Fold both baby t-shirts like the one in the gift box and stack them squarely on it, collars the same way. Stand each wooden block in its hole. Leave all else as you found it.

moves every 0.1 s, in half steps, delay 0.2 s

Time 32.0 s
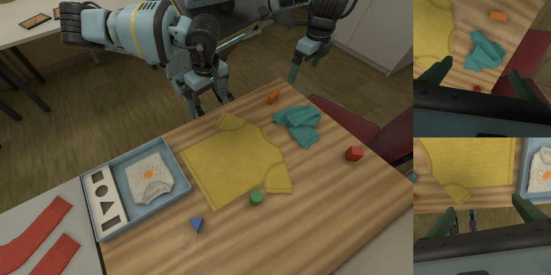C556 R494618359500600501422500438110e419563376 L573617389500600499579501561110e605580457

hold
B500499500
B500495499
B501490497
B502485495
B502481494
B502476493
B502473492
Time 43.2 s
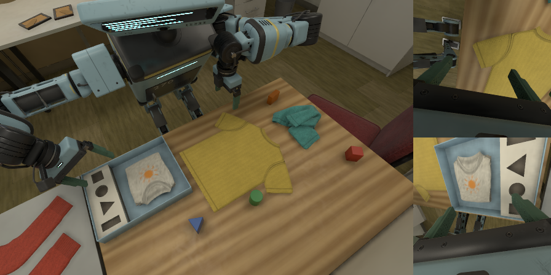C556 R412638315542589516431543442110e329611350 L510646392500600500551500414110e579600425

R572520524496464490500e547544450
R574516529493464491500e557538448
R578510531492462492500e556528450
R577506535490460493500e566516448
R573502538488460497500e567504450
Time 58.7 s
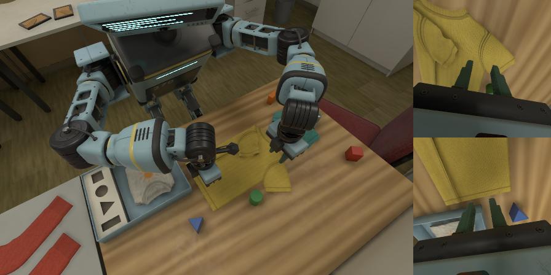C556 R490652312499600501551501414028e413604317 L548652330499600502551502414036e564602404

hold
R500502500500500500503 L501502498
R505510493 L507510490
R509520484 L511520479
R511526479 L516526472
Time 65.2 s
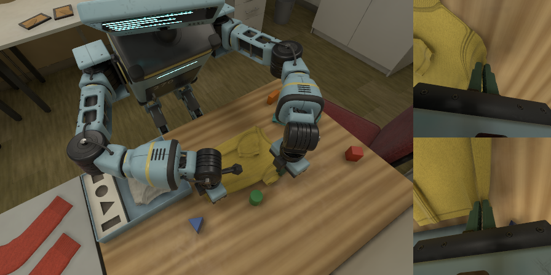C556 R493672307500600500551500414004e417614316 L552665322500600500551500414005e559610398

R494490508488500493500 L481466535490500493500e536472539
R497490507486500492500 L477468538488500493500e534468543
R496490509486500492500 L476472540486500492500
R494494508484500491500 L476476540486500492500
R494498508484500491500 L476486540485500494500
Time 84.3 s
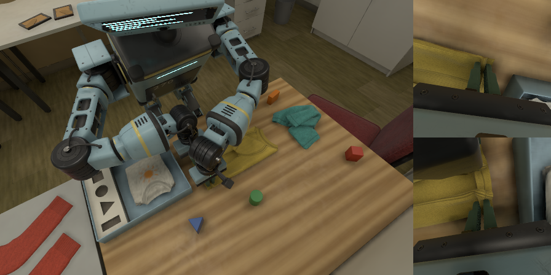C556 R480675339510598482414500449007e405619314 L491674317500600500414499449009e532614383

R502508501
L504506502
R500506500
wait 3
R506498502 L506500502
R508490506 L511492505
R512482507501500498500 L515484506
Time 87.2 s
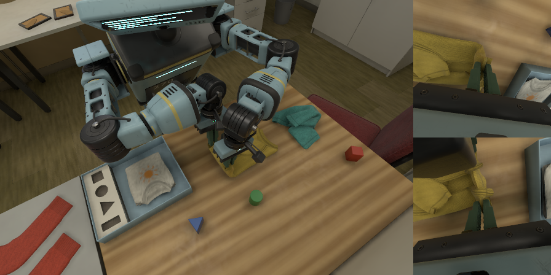C556 R495656347499597476414487451007e429605321 L508656326488599494415487449008e554606395

B500502500
B500506500
B500513500
B500519500
B500525500
B500529500
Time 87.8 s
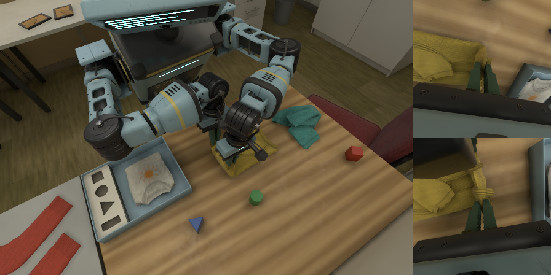C556 R498656349499597476414487451007e432605322 L511656328489599494415487449008e556606396

B500532500
B500534500
B500534500
B500533500
B500530500
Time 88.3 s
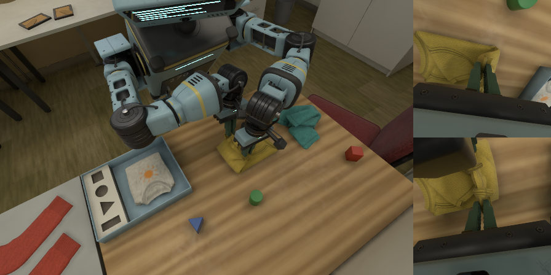C556 R513656358499597476414487451007e445605331 L525656336488599494415487449008e570606404

B500526500
B500520500
B500515500
B500509500
hold
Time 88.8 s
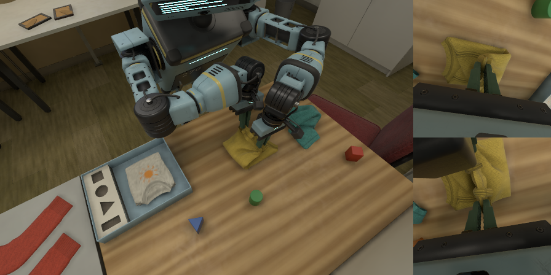C556 R526656365499597476414487451007e459605339 L538656344488599494415487449008e583606412

hold
hold
hold
hold
hold
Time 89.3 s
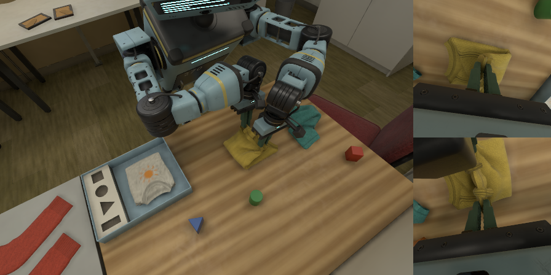C556 R526656366499597476414487451007e460605340 L539656344488599494415487449008e585606414

R504504502498500504500 L504504502498500504500
R509508504494500508500e523484512 L508508506494500508500
R514512508493502512500e533476519 L514512508493500512500
R516512509491502511500e542480524 L514514508492500514500
R514514508490502513500e543480527 L515516506492500514500
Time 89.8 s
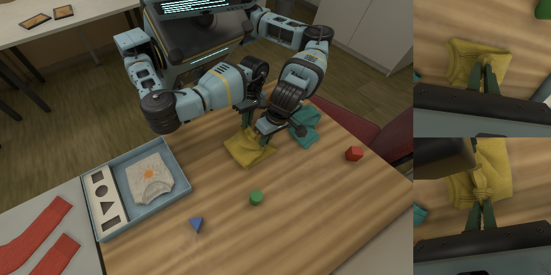C556 R528657366495596473415482451007e463604341 L540657345484598491415482450008e588608415

R512514507492500514500e541480526 L515516506490500513500
R512516507493500512500e539486525 L512516507492500514500
R513516505493502512500e537490526 L510516507493500512500
R511514505493502510500e531490524 L509514504493500510500
R508516506494500508500e529492523 L511518505493500510500
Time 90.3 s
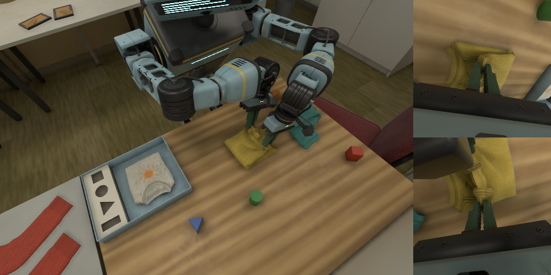C556 R532661368483593466417468454007e474599348 L544661347472595484419468452008e597614422

R509516504494500508500e527494523 L509516504493500510500
R509516504494500508500e527498523 L509516504494500508500
R507518505494502508500e526500522 L507518505496500509500
R506516502495502507500 L506516502496500509500
R506512502497500507500 L504512502495500507500
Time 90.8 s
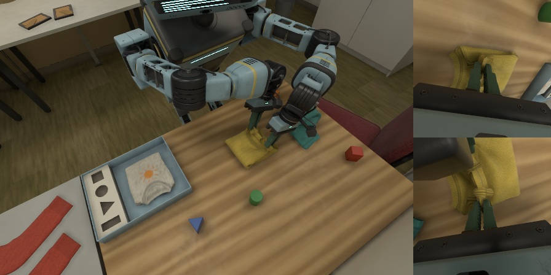C556 R534665370475588461420458457007e482597354 L547665348464591478422458454008e601619428

R504510502498500506500 L504510502496500505500
R502506501
hold
R500500500 L500500500
hold
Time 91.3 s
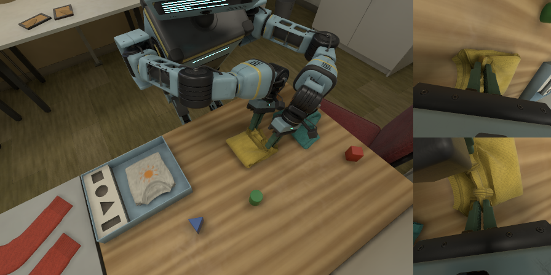C556 R535668370470586459421454459006e486599357 L547668349459588476424453455008e604623431

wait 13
R502500501502500496505 L500500500504500495500
R502500501506498492509 L502500501506500492508
R502502501507498488500 L502500501507500488500
R503502503508498486508 L503502503508500486510
R503500503508498486500 L503500503509500484500
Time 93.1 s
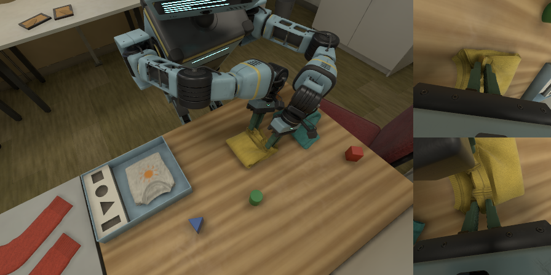C556 R535668370474588461420458457016e483599355 L548668349463591478422457454016e602621429

R504500502511498485504 L506500502511498485504
R506502502511498485500 L506500502511500485500
R505502504508500486500 L506502502509500484500
R507502505508500486500 L507502505509500484500
R509504504508498486500 L508502506508500486500
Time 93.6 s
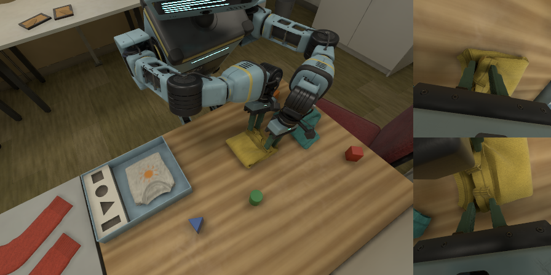C556 R536668371486594468416472453027e478599351 L549668349475596486418471451028e599618425

R508506506508498486500 L509504504508500486500e488482488
R510506507508498486503 L510508507508500486503
R510504507507498488500 L510506507507500490500
R511504505506498492500 L512506507506500492500
R514504508504500495500 L514504508503500493500
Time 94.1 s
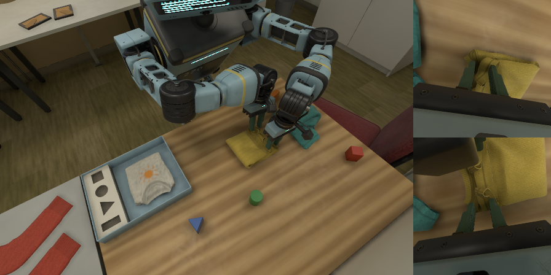C556 R539669372499597475414487450030e474602347 L551669351489599493415487449030e595614421

R518502510502500496500e510500507 L518502510502500494500
R521500513502500496500e513494510 L521500513
R521500513502500496500 L519500512503500497500
R516502509 L516502509
R511500505501500498504 L510500507501500498504
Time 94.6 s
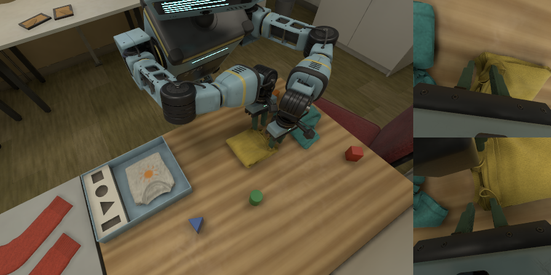C556 R543670375505598479414493450031e475602348 L556670354494600497414494449031e597612423

R506488502500500500500 L506488502499500502500
R499476502498500504509 L499476497498500506505
R494470499498500506500 L497468497496500505500
R493472497497500507500 L495468496496500505500
R490480493 L492478494498500506500
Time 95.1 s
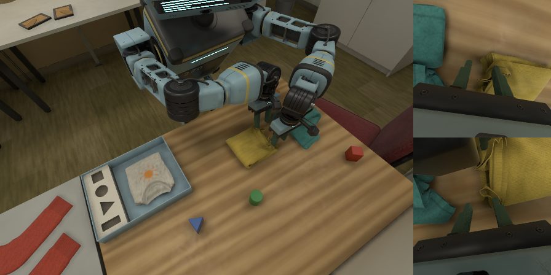C556 R545667376504598478414492450040e477600350 L557667354493600497415492449040e598611424

R488488493497500503503 L488490493498500506504
R484494491497500503500 L485496489
R482496492498502504500 L483498488498500504500
R482498492498502504500 L483498488
R486498492 L486498492
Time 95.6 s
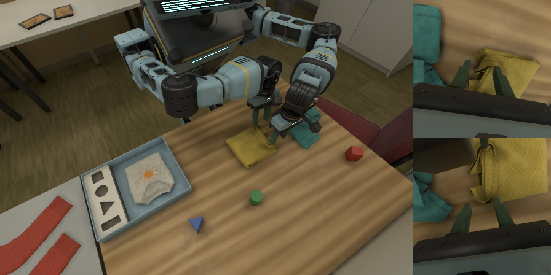C556 R542663375500597476414488450043e476598349 L555663353489599494415488449044e597611424

L492498494
hold
R500500500
hold
hold
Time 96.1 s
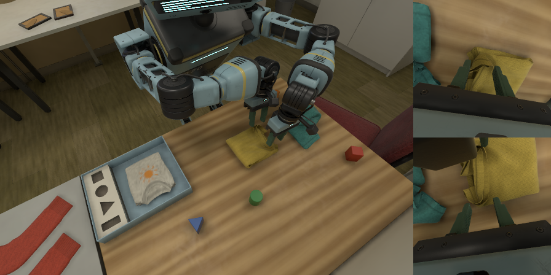C556 R539662373499597475414486451043e474598348 L552662351488599494415487449044e596611422

hold
R494500489503500499494 L504498495
R487498479503498497486 L507496490501500503500
R482496471503498497500 L507494483503500503500
R481496468506500496492 L509492484505500504500
R482498466506500496500e462496482 L510492482505502504500
R484498467506500496494e464498483 L512494483504502502500e485492485
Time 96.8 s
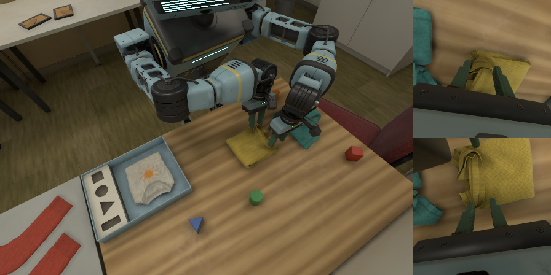C556 R537662369500597477414488450029e469598345 L553662349487599495415486449044e595611421

R487496470506500496500 L511494485504500502500e486490487
R489498474504500495496 L509496484
R492506477503498497500 L508500486
R497514481505498498500 L507500488
R499520482 L507500490
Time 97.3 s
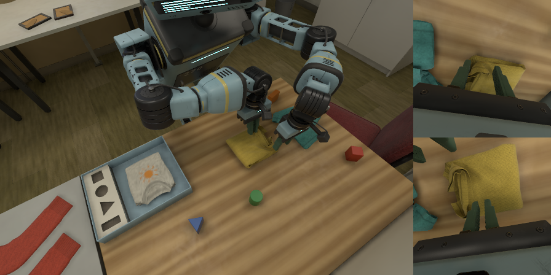C556 R533661361504598482414495449011e459599341 L556660344484599498415486449044e591610418

R499526482503500499496 L507500490
R500530485505500498500 L507500490
R500530485 L504500491
R500524489503500499500 L502500494
R500518496 L502500496
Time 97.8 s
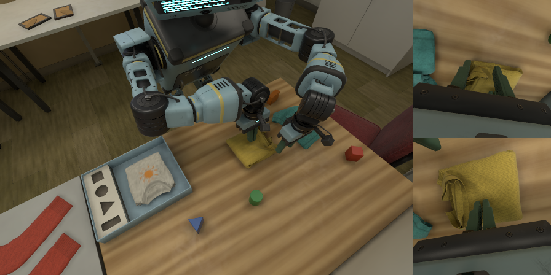C556 R532667356506599487414498448004e456604338 L558660341484599498415486449044e589610416

R504510500501500498497
R507504503
R512502507500500500507
R518502510
R522502514 L502500501
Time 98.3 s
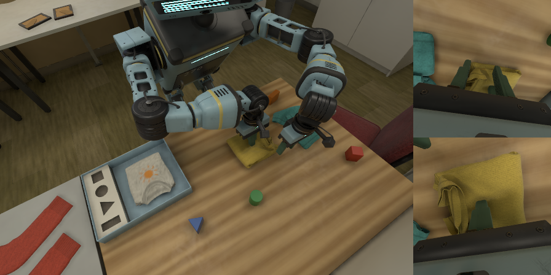C556 R533671355507599488414500448000e456607338 L558660340484599498415486449044e588610415

R524502515
R524502515e526496511
R524500515
R524500515
R524502515
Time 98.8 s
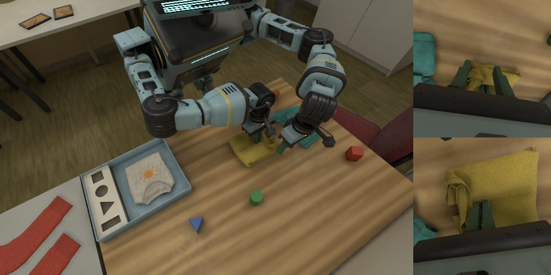C556 R539672358507599488414500448004e462607340 L558660340484599498415486449044e588610415

R526502515
R528502516
R528502516
R524500515
R519500512
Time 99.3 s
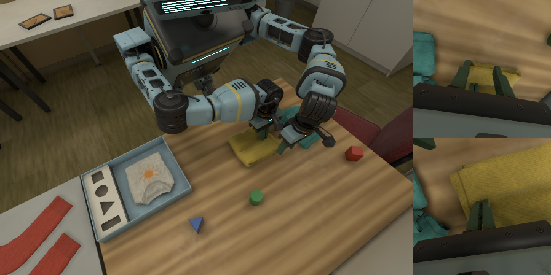C556 R547672363507599488414500448004e471608345 L558660340484599498415486449044e588610415

R513500510500500500504
R506492507 L499500502
R499484506497500501507 L498502506498500499500
R497474507495500502500e504476506 L495502511
R495468511495500502507e507468509 L494502515496500498500
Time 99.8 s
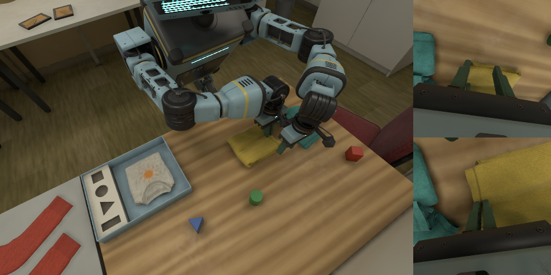C556 R550672366507599488414500448006e474608346 L558660341484599498415486449044e588610415

R495470513495502502500e507472509 L494502515
R495476513495502502506e506482507 L492504514496500498500
R490484513494500504500 L491506516
R486486513494500504507 L493500517499500497500
R481488514494500504500 L491498516
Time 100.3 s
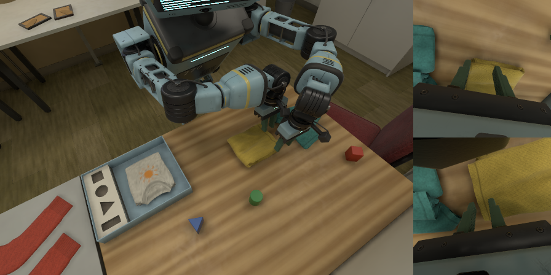C556 R549664368505598483414495449026e475602348 L557661344486599495415485449044e592610418

R477494512494500504506 L488502517498500499500
R476496510496500505500 L490502518496500498500
R476496510496500505505 L492502518
R476496510496502505500 L491502516
R479498508497502503500 L493500512e506492507
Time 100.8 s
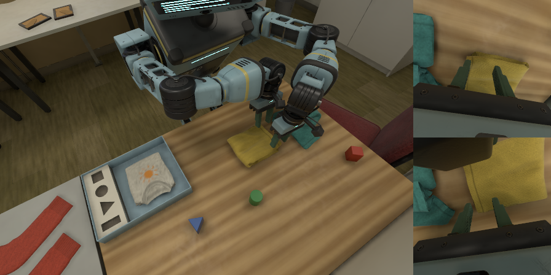C556 R544662372501597478414489449039e475599349 L554661349488599493415486450044e595610421

R488498503
L499500502
hold
L500500500498500499500
hold
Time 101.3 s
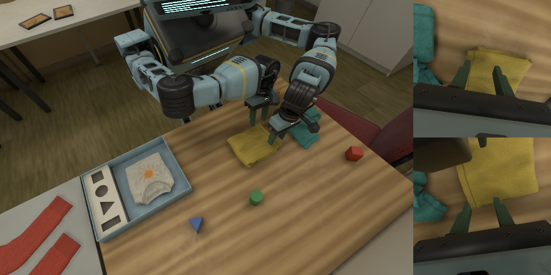C556 R539661373499597475414486451044e474597348 L553661351488599493415486450044e597609423

hold
R501510498 L498508499503500499500
R502518496503498499500 L498518499
R502524494505498498500 L499526497503500497500
R501528494507500499500 L499528497502498494500
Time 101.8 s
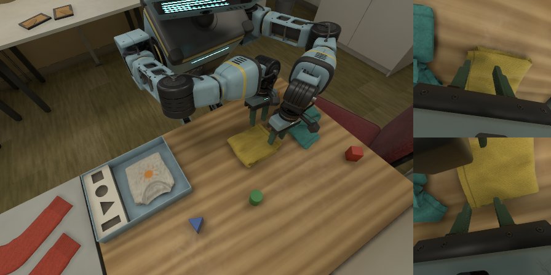C556 R540662373499597475414486451044e474598348 L553662351488599493415486450044e596610423

R502530496507500499500e492514492 L497530497502500494500
R502528494505500498500 L497530497504500495500
R502524494505500498500 L499526497
R500520496505500498500 L501522498502500496500
R501512498 L500512500502500496497
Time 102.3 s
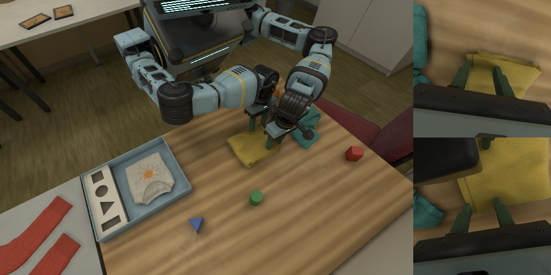C556 R540669372501598481414491449044e473602346 L552669350492600496415491449044e594613420

R500504500501500498497 L498502499501500498509
R500500500500500500496 L500500500
hold
hold
hold
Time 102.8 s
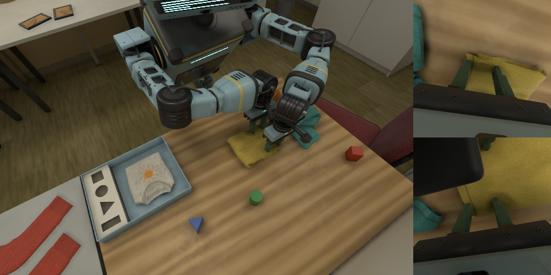C556 R540672371502599483414493449040e471605345 L552672350494600497414493449043e593614419

hold
R500504500 L500504500
R501506498500500500503 L500508500
R501508498 L500508500
R501508498500500500497 L498508499
R500508500 L498508499
R501508498 L500506500
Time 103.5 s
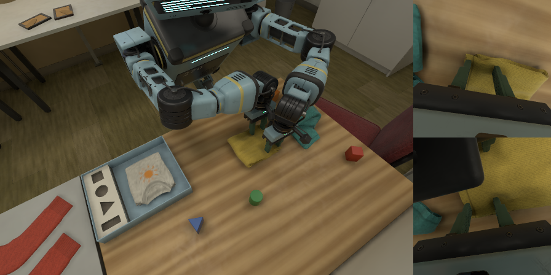C556 R540673371501599483414493449043e472605345 L552673350494600497414493449043e593614419

R499508497
R499508497 L500508500
hold
hold
R501508498500500500503
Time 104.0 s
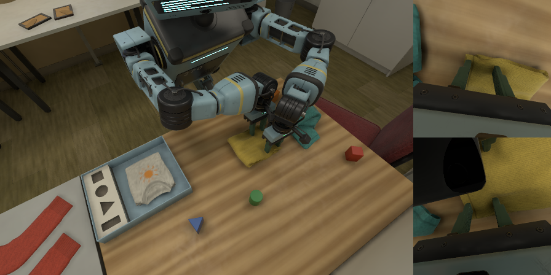C556 R540674371502599483414493449040e472606345 L552674350494600496414493449043e593615419

R499508497500500500497 L498508499500500500494
R497508497 L496508498
R495508496499500502493 L496508498502500501496
R495506496 L496508498
R495508496500500500495 L494508498500500500494
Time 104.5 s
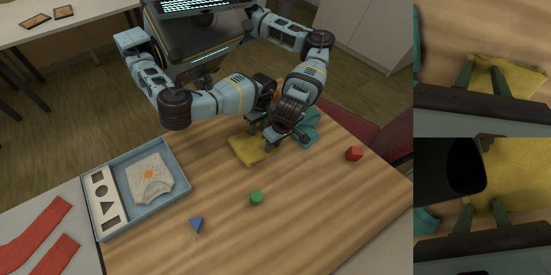C556 R540674371502599483414493449033e471606345 L551674350494600497414493449033e592615419

R493508495 L495506496
R493508495500500500494 L495508496500500500495
R493508495 L494508498
R493508495499500502495 L494508498499500502494
R493508495 L495508496
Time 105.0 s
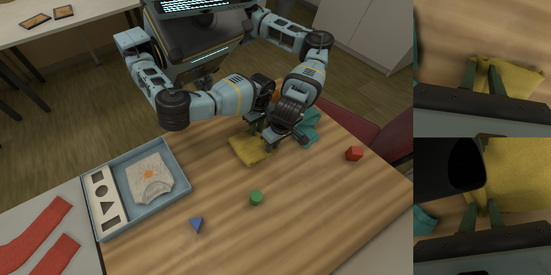C556 R539674370503599483414493449023e470606344 L550674349494600497415493448024e592615418

R493508495499500502494 L495508496502500501494
R493508495 L494508498
R493508495502500501494 L494508498500500500495
R493508495 L494508498
R493508495499500502495 L493508495500500500495
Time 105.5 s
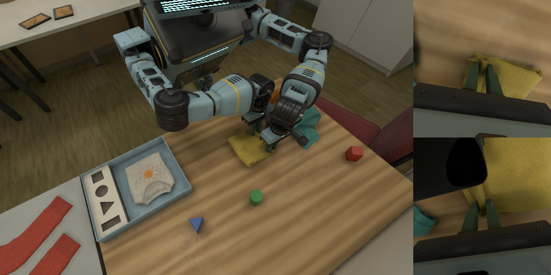C556 R538674369502598483414493449012e469606344 L549673349494600497415493448012e591615417

R493508495
R493508495 L495508496500500500495
R493508495 L495508496500500500495
R493508495 L494508498
L496508498
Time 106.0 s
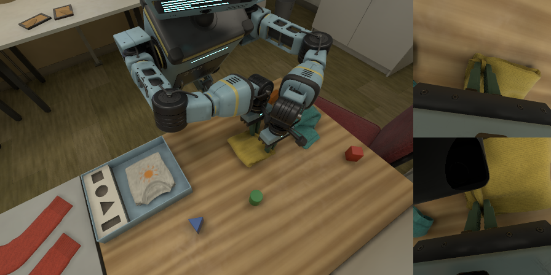C556 R537674369502598482414493449008e468606343 L548673348494600496415493448008e590615417

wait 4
R497504497 L498504499
R497498497 L498498499
R497494497502502501500 L497492497501502503500
R496488498 L497488497
R496484498 L498486499
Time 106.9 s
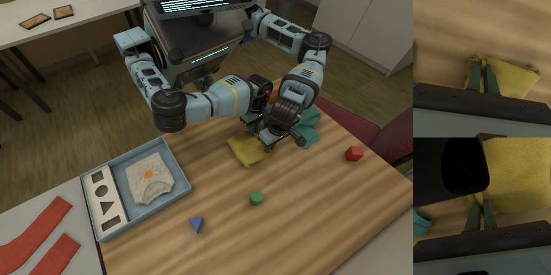C556 R536674368502598483414493449008e468606343 L548673348494600497415493448008e590615416

R498482499 L498484499
R498482499 L498482499
R498484499 L498484499
R499486497 L498486499
R501488498 L499490497
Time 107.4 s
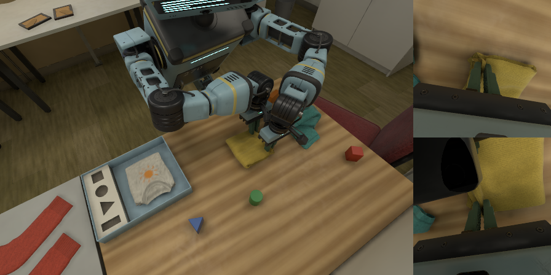C556 R536670368502599483414493449007e466604343 L547669347493600497414493449008e589613416

hold
R500498500 L500498500500502500500
hold
hold
hold
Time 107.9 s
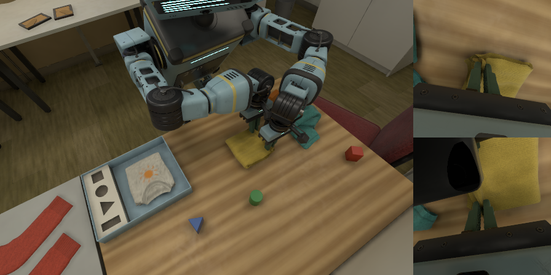C556 R536667368502599483414493450007e466603343 L547667347493600497414493449008e589612416

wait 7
R498494499 L498494499
R494488498 L494488498
R493482497 L493482495
R493480497 L493480495498498499500
R492478494 L492478494
R492478494 L491476496
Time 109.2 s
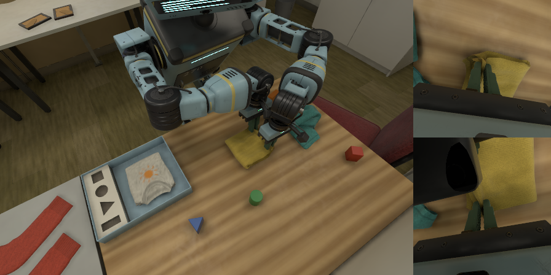C556 R535665367502599483414493449007e465602342 L546664347493600497414493450008e588611415

R492476494 L491476496
R491476496 L491476496
R491476496 L492478494
R493480497e487482499 L492480494
R495482496 L493482495501500498500e492482499
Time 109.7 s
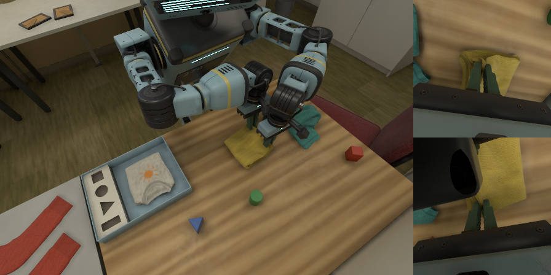C556 R532658366502599483414493449007e462599342 L544658345494600496414492449008e586608414

R495486496 L494486498
R496492498 L496492498
hold
hold
hold
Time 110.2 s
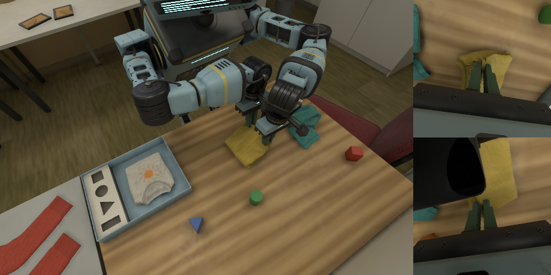C556 R531654365502599483414493449007e460596341 L542654344494600497414493449008e584605413

hold
R504506502 L504506502
R507514505501500498500 L507514505
R508518508 L508520506
R509520508 L510520507
R509522508498500499500 L509522508
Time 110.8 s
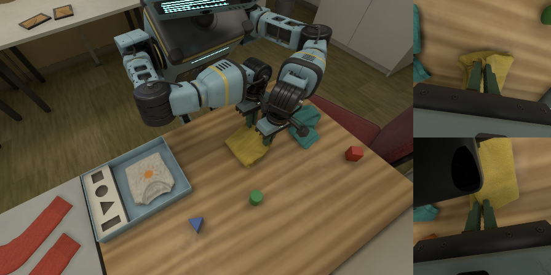C556 R532656366502599484414493449007e460596341 L543656345494600496414493449008e585606413

R509524508 L509524508
R509524508 L510524507
R509522508 L510522507499500502500
R508520508 L508520506
R507518505 L507518505
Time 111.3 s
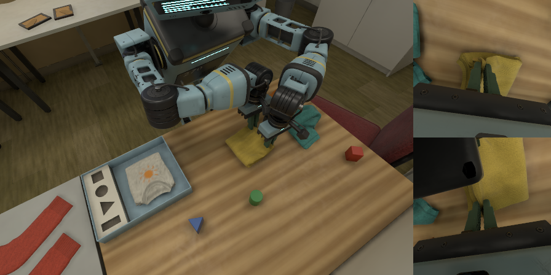C556 R534662368502598483414493450007e464600342 L546662347494600496414493449008e588609415

R506518502 L506518502
R506516502 L506516502
R506514502 L506514502
R506514502 L504514502
R504514502 L504514502
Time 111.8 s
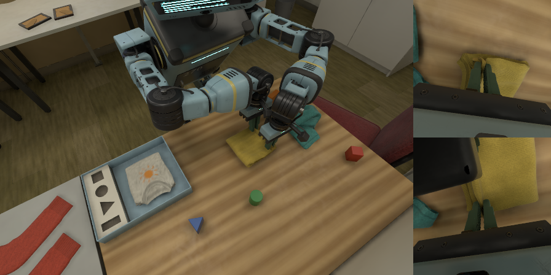C556 R536667369503598483414493450007e466603343 L547667348494600496414492449008e590612417

R504514502 L504514502
R504512502 L504512500
R504510502 L504510500
R503508499e500498500 L504508500
R501506498e502496501 L502506501e500494500
